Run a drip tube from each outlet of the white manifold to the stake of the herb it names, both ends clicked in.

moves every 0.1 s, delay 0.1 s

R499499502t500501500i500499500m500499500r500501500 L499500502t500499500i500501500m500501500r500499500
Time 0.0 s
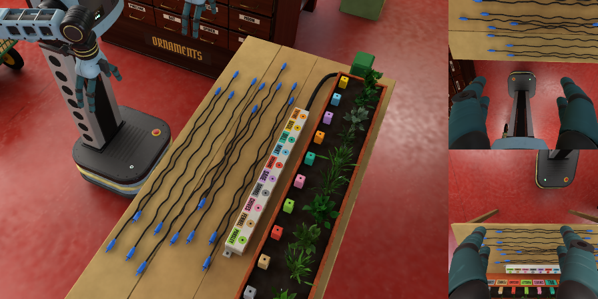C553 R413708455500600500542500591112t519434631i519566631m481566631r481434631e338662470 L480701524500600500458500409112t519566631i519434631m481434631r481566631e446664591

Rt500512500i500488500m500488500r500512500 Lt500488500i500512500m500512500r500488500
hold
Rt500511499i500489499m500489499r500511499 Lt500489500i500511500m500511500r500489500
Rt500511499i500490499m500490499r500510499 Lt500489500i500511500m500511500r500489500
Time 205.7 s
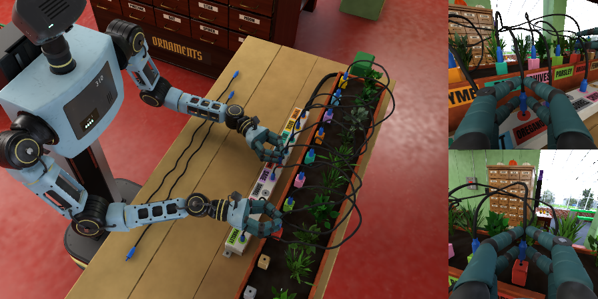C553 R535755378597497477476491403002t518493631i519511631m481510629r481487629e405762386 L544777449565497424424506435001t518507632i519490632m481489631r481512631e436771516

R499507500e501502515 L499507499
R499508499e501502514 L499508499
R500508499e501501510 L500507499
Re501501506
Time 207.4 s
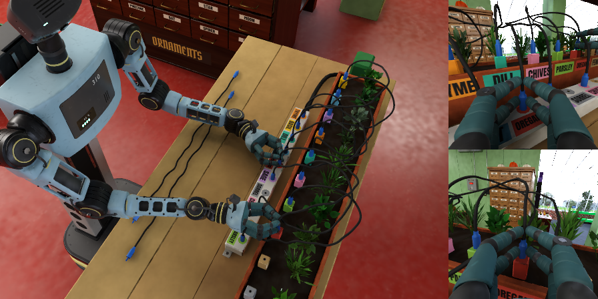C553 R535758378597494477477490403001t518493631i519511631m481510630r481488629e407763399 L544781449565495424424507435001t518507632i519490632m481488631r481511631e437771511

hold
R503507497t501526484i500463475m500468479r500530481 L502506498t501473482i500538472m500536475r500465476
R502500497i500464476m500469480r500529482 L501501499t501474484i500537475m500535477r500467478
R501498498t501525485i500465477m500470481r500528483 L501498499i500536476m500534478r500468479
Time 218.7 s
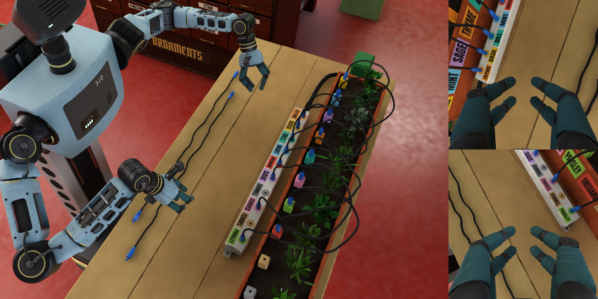C553 R469764402545587521558489419022t519481631i519519631m481519631r481480631e388739344 L528768520523587457405530511023t519520631i519481631m481480631r481520631e444729568

R478506512489485515500 L494499547517509507500
R477507512489485514500 L494499547517509507500
R477508512489485514500 L493501547516509507500
R476510512490485514500 L493506547516509506500
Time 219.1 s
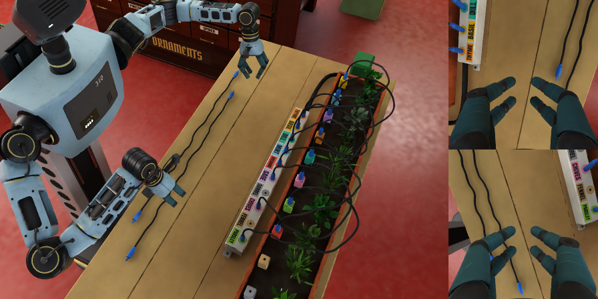C553 R460767406524596514575491434022t519481631i519519631m481519631r481480631e395739346 L526768538511596475406518527023t519520631i519481631m481480631r481520631e446724569

R476514512491486513500e519497508 L493511547515509506500e503488502
R477518512492488512500e517493505 L494516545513508505500e502490502
R478520511493490510500e514493504 L494519542512507504500
R482518509494492508500e511496504 L494517534509505503500
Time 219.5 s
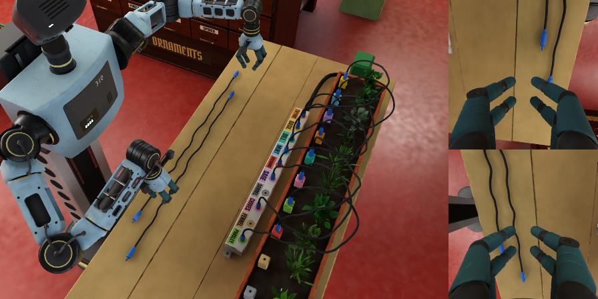C553 R452773410508600506585496448022t519481631i519519631m481519631r481480631e401738349 L524772555503600491408506539023t519520631i519481631m481480631r481520631e447721570

R487513506496495506500e508497503 L495513525507503502500
R492507503498497503500e505497501 L497507514
Re503497500 L498503507502501501500
R498501500
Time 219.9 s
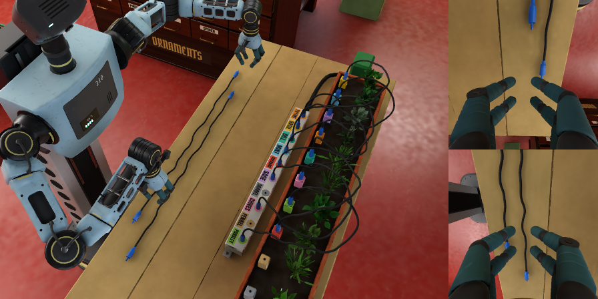C553 R448777412501600501588500453022t519481631i519519631m481519631r481480631e404736350 L523777563500600498409501542023t519520631i519481631m481480631r481520631e447720570

hold
R499500500
hold
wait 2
B497497500
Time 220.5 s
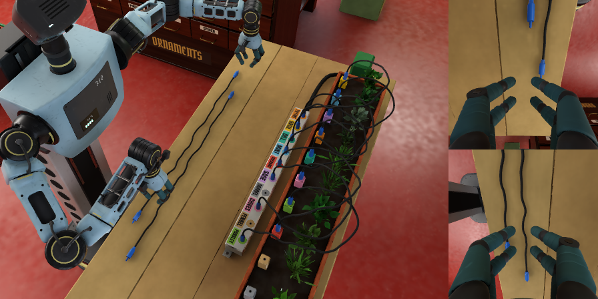C553 R448777413501600501588500453022t519481631i519519631m481519631r481480631e404736349 L523777563499600499410500543023t519520631i519481631m481480631r481520631e447719570

B488488500
B478478500
B473473500
B477477500
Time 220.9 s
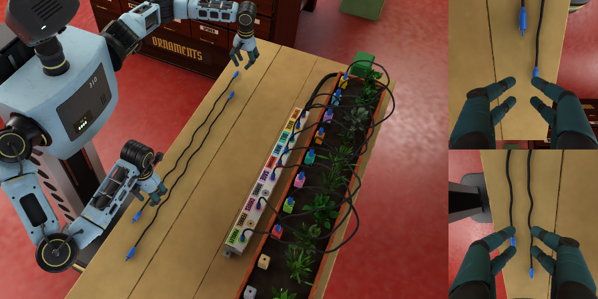C553 R440777410501600501588500453022t519481631i519519631m481519631r481480631e398736347 L516777561499600498410500543023t519520631i519481631m481480631r481520631e440720568

B487487500
hold
hold
hold
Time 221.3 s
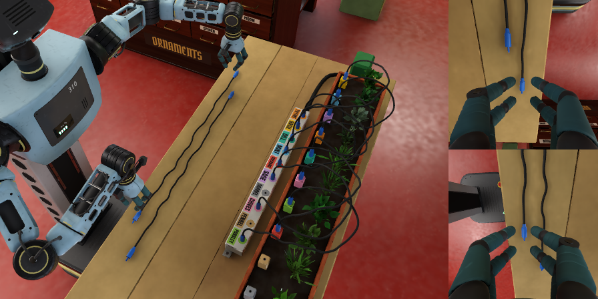C553 R432777407501600502588500453022t519481631i519519631m481519631r481480631e389736344 L508776558500600499410500543023t519520631i519481631m481480631r481520631e432719565

hold
hold
hold
hold
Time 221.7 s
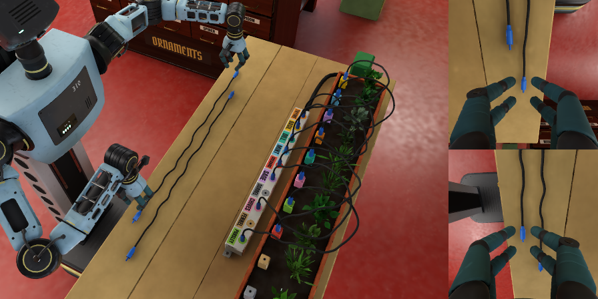C553 R433777407501600501588499453022t519481631i519519631m481519631r481480631e390736344 L508776558499600499410500543023t519520631i519481631m481480631r481520631e432720565

hold
hold
hold
R497511499 L497510500
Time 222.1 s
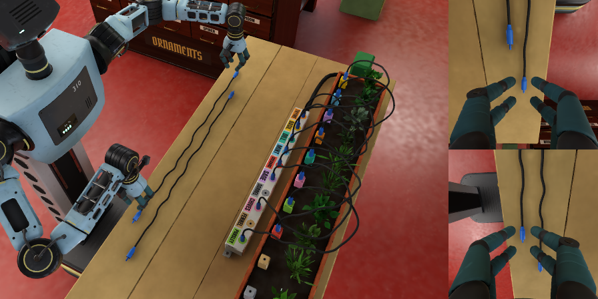C553 R433777407501600501588500453022t519481631i519519631m481519631r481480631e390736344 L509777558499600498410500543023t519520631i519481631m481480631r481520631e432719565

R498523500500499500500 L497522500500501500500
R498532500500498500500 L497532500
R498533500 L497533500
R497528500 L498528500500501499500
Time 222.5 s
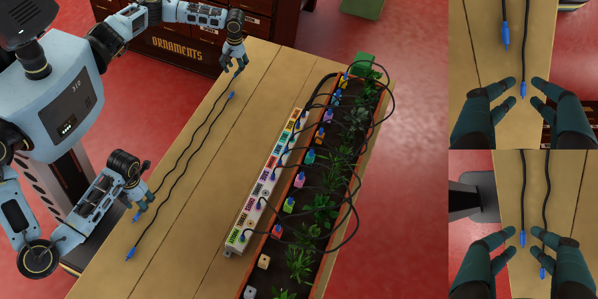C553 R433785407501600501589500455022t519481631i519519631m481519631r481480631e388738345 L508785558499600498410500544023t519520631i519481631m481480631r481520631e433720565

R497523500 L498521500
R498517500 L498516500
R499513500 L498512500
R499509500 L499509500
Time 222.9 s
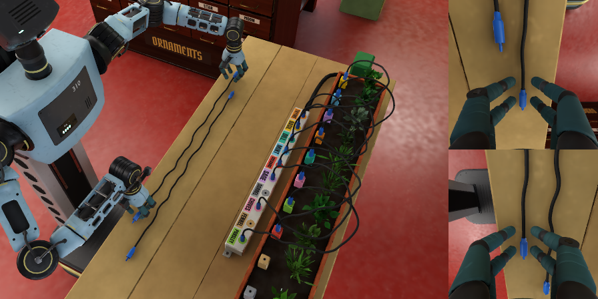C553 R432792408501600501589500455022t519481631i519519631m481519631r481480631e386741345 L508792559499600499410500544023t519520631i519481631m481480631r481520631e433720564

R499507500 L499506500
L499503499
R499503499
hold
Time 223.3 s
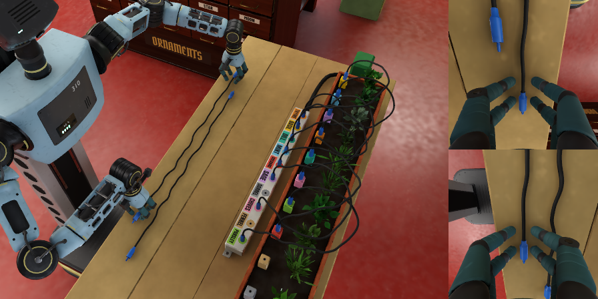C553 R432794408501600501589499455022t519481631i519519631m481520631r481481631e386741346 L508794559500600499410501544023t519520631i519481631m481480631r481519631e434720564

hold
Rt500506500i500495500m500495500r500504500 Lt500495500i500504500m500505500r500496500
hold
Lt500495500i500504500
Rt500506500i500495500m500495500r500504500 Lt500495500i500504500m500505500r500496500
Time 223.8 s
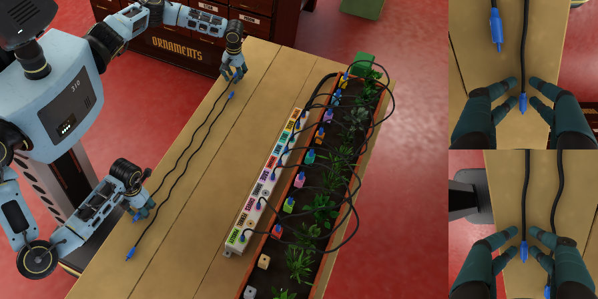C553 R432794408501600501589500455014t519485631i519515631m481517631r481483631e386741346 L508794558500600499410501544016t519516631i519483631m481483631r481518631e434720564

Rt500506500i500495500m500495500r500504500 Lt500495500i500504500m500505500r500496500
Rt500506500m500495500r500504500 Lt500495500i500504500m500505500r500496500
Rt500506500i500495500m500495500r500504500 Lt500495500i500504500m500505500r500496500
Rt500506500i500495500m500495500r500504500 Lt500495500i500504500m500505500r500496500
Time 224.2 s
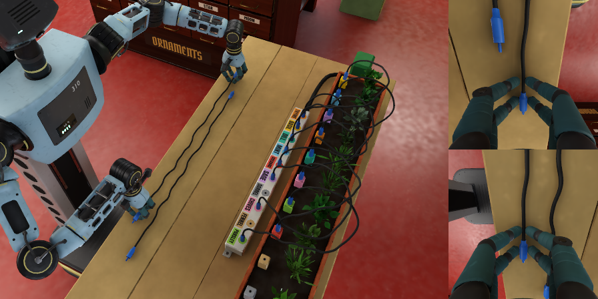C553 R432794407501600501589499455004t519491632i519511631m481515631r481486631e386741346 L508794558500600499410501544006t519510631i519488631m481486631r481514631e434720564

Rt500507499m500499500r500499500 Lt500495500i500504500m500501500r500501500
Rt500508499i500493499r500499500 Lt500494500i500505500r500501500
Rt500506497i500492497m500492497r500506498 Lt500494500i500506500
Rt500511495i500484493m500485494r500515495 Lt500496498i500505498m500506498r500495499
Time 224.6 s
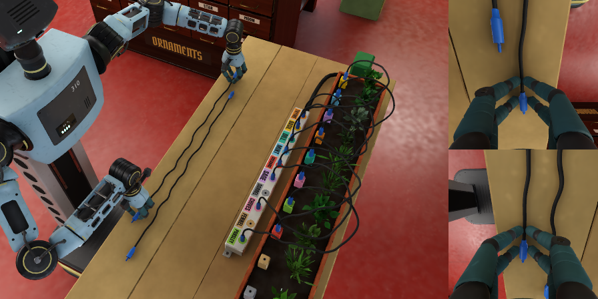C553 R432794408501600502589500455002t519493633i519511633m481514632r481486631e386741346 L508794558500600498410501544002t519506632i519488632m481486632r481515631e434720564

Rt500516491i500477488m500478490r500522490 Lt500491496i500514494m500514495r500487496
Ri500477488 Lt500486492i500522489m500521491r500480492
R500502500 L498501500t500485492i500523488m500522490r500479490
R500499500 L498498500
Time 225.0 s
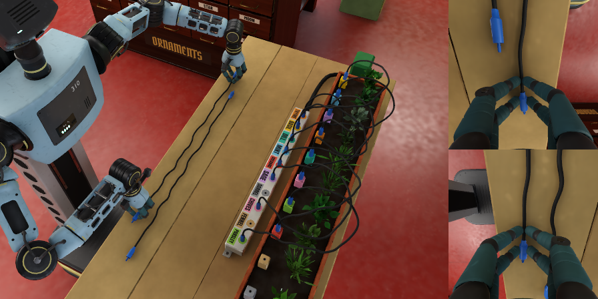C553 R432794408501600502589500455002t519493632i519511632m481512631r481488631e386741345 L508794558500600498410501544001t519506632i519488632m481488631r481512631e434720564

R500491501 L498490498
R501480503500500500500 L497479496
R501472504 L496471495
R500473504 L495471495
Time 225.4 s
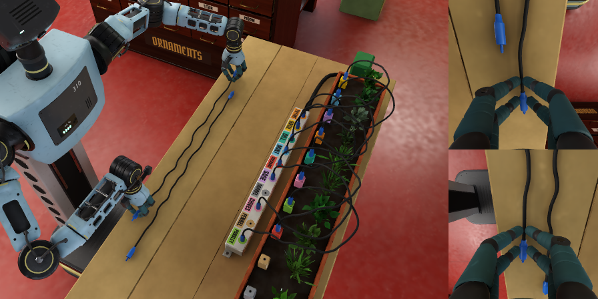C553 R433790408501600502589500455002t519493632i519511632m481512631r481488631e386741346 L508790558500600498410501544001t519506632i519488632m481488631r481512631e433721564

R500480503 L496479496
R500489502 L498488498
hold
hold
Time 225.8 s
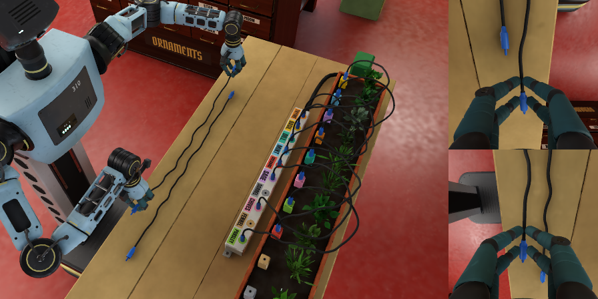C553 R433784409501600502589500455002t519493632i519511632m481512631r481488631e389739346 L507784557500600498410500544001t519506632i519488632m481488631r481512631e431722565

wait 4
R498500500
hold
hold
hold
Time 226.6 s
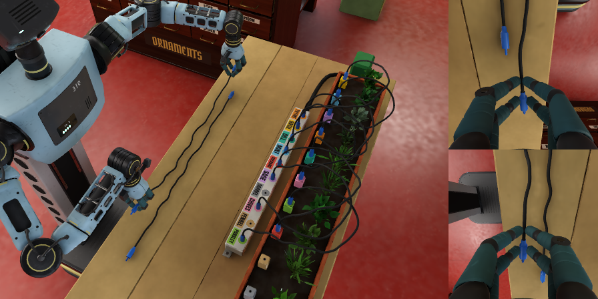C553 R433784409501600502589500455002t519493632i519511632m481512631r481488631e389739346 L507784557500600498410500544001t519506632i519488632m481488631r481512631e431722565

R501498496501501499500 L500497496499499500500
R503495492502501498500 L502495491497497499500e503495500
R508489482505503496500 L506489481494494498500
R513484473508505494500 L509483471490491496500
R518479464511508492500 L513478462487488495500
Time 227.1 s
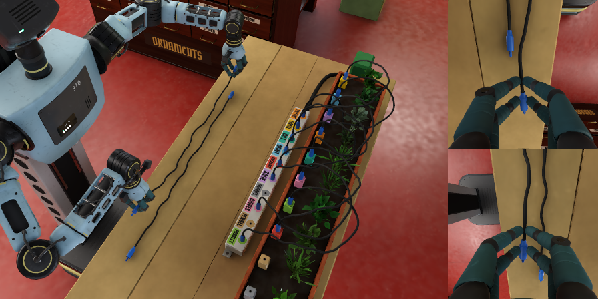C553 R434782407503600504589499454002t519493632i519511632m481512631r481488631e387738344 L508782554501600495409502541001t519506632i519488632m481488631r481512631e432721565

R520476459513509490500 L515474456484486494500
R522473457513509489500 L517473453483484493500
R522472456513509489500e467480481 L517473452483484493500
R523472456514510490500 L517473452483484493500
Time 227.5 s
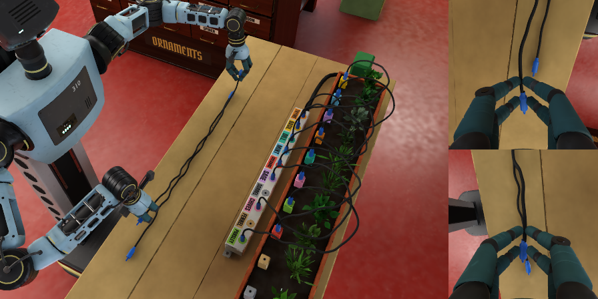C553 R442775395514597518584498445002t519493632i519511632m481512631r481488631e376733336 L514774540509598480404514525001t519506632i519488632m481488631r481512631e433721564

R523471456514510489500 L516474452483485493500e503499499
R523471457514510489500 L515475452482484493500
R522473458513509489500 L513477451482484493500
R521475460513509489500 L511479451482484493500
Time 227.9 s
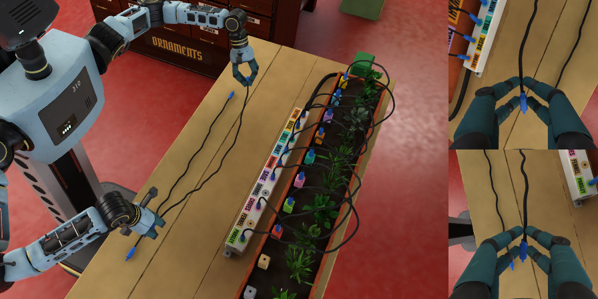C553 R451765380528591531577498436002t519493632i519511632m481512631r481488631e366727332 L521766523522591465403525503001t519506632i519488632m481488631r481512631e435721563

R521475462513510489500 L509481450483485493500
R521475463514510489500 L508482450483485492500
R521475464514510489500 L507483450482484493500
R521475464514509489500 L507483449482484493500
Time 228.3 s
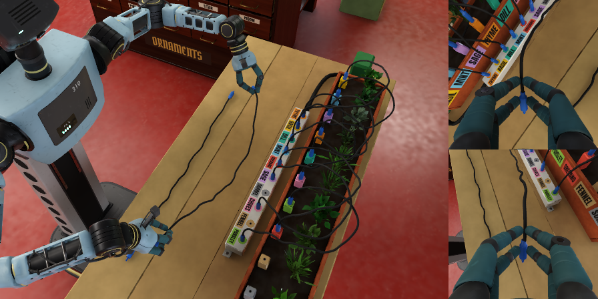C553 R458757369541582540570500428002t519493632i519511632m481512631r481488631e361725330 L525760508535582455406530483001t519506632i519488632m481488631r481512631e435722563

R522475464513510489500 L507483449482484493500e507493499
R522475465513510489500 L506483448482485492500e512485498
R521476467513510489500 L506484449483485492500e517475497
R519478471512509490500 L504486452484486493500e519476495
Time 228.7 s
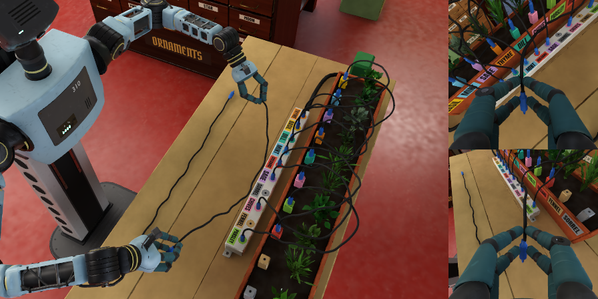C553 R467747355557567548561505421002t519493632i519511632m481512631r481488631e361725330 L529753488553567448416532456001t519506632i519489632m481489631r481512631e438720562

R517481474511508491500 L502488458485488494500e516506489
R517482477510508491500 L501489459485489494500
R517483478510508490500 L500491454485489494500
R518483481509509489500 L498494447485490494500
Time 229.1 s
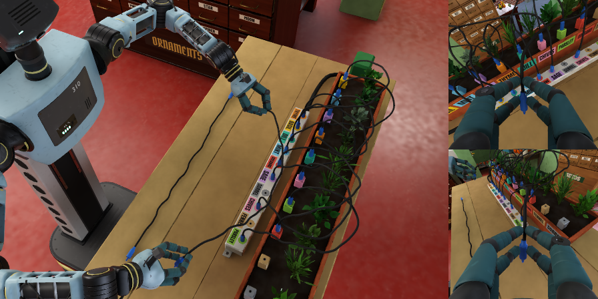C553 R474740345568553550553511416002t519493632i519511632m481512631r481488631e363727331 L531749473566553447427528438001t519506632i519489632m481489631r481512631e443721559

R517487488507509489500 L492500443486494494500
R515491496504509488500 L486508441487498494500
R513496504502509488500 L481515441488502494500
R511498509500509487500 L478519441488504494500e489544456
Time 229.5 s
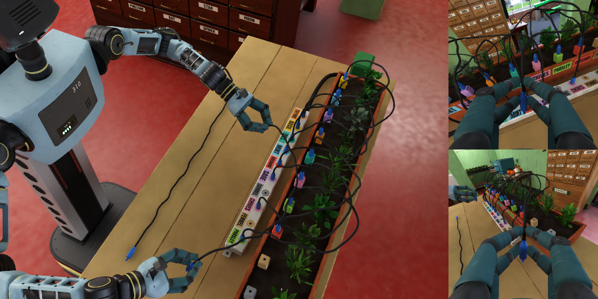C553 R481735340579540547546513412002t519493632i519511632m481512631r481488631e365729332 L530749454573540445434522428001t519506632i519489632m481489631r481512631e445744545

R510501511499509487500 L477521441488505494500e485539456
R509503512499509487500 L477523441489505494500e483536455
R509506512499509488500 L476523441489505494500
R508507513499509488500e494511505 L476524441489506495500
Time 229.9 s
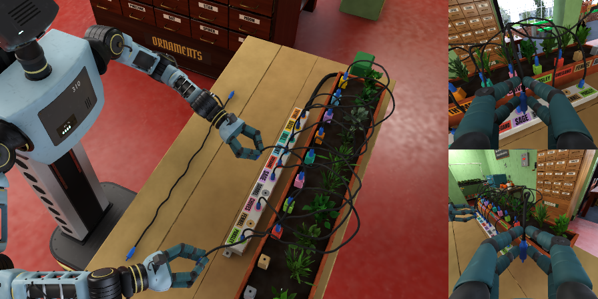C553 R485735343588527538538506408001t519493632i519511632m481512631r481488631e362733334 L523755433573527437432517428001t519506632i519489632m481489631r481512631e441758529

R508508513499509488500e496511506 L477523441490506495500
R510510513499509488500e500513507 L479522444490506495500
R515511513499508489500 L483520451491505495500
R522513513499507490500 L488518460492504496500
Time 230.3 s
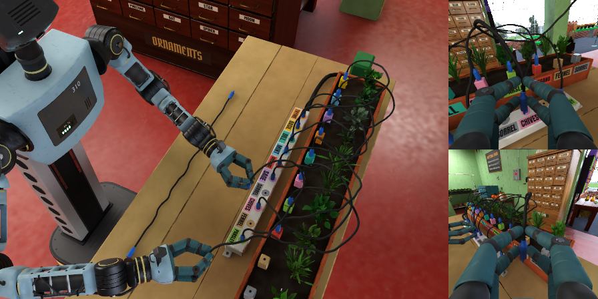C553 R489737347595515528528501404001t519493632i519511632m481512631r481488631e360737335 L516763412570514430429512431001t519506632i519489632m481489631r481512631e433767512

R532514512499506492500 L496515471493503497500
R540516512499505494500 L502511480495503498500
R546516512499504495500 L506508487496502498500
R548516512499503495500 L508507490496502498500
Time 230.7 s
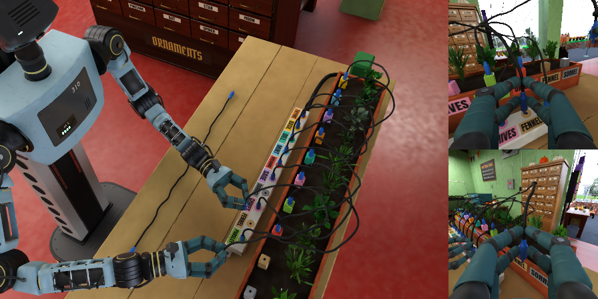C553 R499742350598505521521497402001t519493632i519511632m481512631r481488631e368744341 L514768400567505426426510433001t519506632i519489632m481489631r481512631e429770500

R549515511500503496500 L508507491496502498500
R547514510500503496500 L508507492496502498500
R541514509500503497500 L507508493
R532513508500503497500 L505508495498501499500
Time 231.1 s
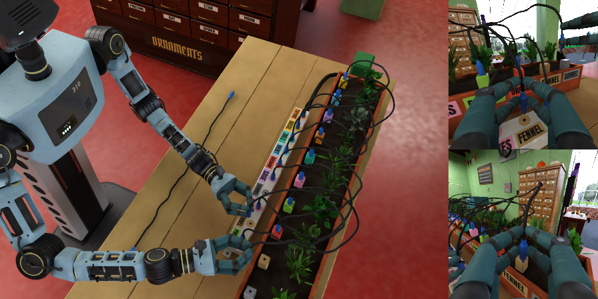C553 R516747354599499517517496402001t519493632i519511632m481512631r481488631e385751354 L516771396566499425425508435001t519506632i519489632m481489631r481512631e430769496

R519510506 L502508497
R509506504 L500506499
R503502502
hold
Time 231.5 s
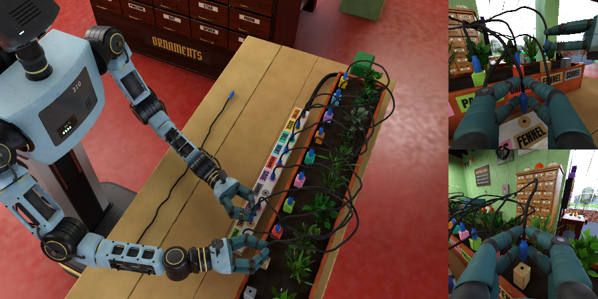C553 R524751356599497515515496401001t519493632i519511632m481512631r481488631e395753364 L518773395565497424424508435001t519506632i519489632m481489631r481512631e431769493

hold
hold
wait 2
R498498501 L500499501
L500499502
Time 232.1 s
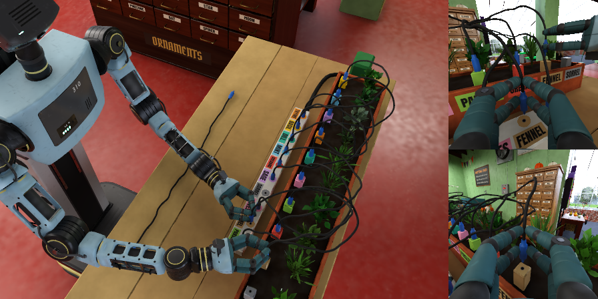C553 R525752356599497515514496401001t519493632i519511632m481512631r481488631e395753365 L518774394565498424424508435001t519506632i519489632m481489631r481512631e431769493

R499498501
hold
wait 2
R498503501t500518491i500474486m500476488r500524488 L498504501t500482490i500526486m500524487r500476488
R497507501t500523487i500467480m500470482r500530482 L498507502499500499500t500478487i500533480m500530482r500470483
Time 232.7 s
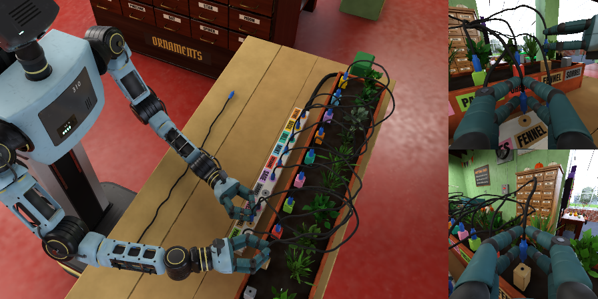C553 R525751356599497515514496401001t519493632i519511632m481512631r481488631e395752365 L518774395565498424424508435001t519506632i519489632m481489631r481512631e431769494

R497510501t500524486i500467478m500469481r500531481 L498510502m500531481r500469482
R498510501i500466478 L499509501t500477486i500534479
R499509501 L499509501500500500500
R500508501 L499508500
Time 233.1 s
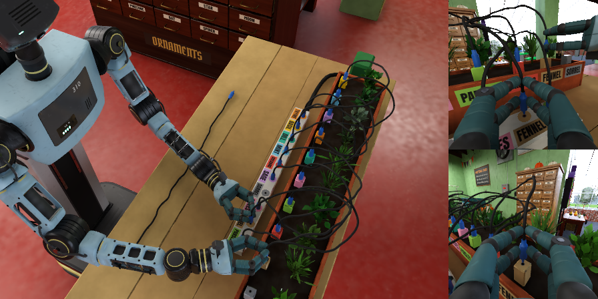C553 R524754356599497515515496401001t519493632i519510632m481512631r481489631e395754367 L518777395565497424424508435001t519506632i519489632m481489631r481512631e430769493

R500507501 L500508500
R500507501500500501500 L500508500
R500507501
Rm500468481
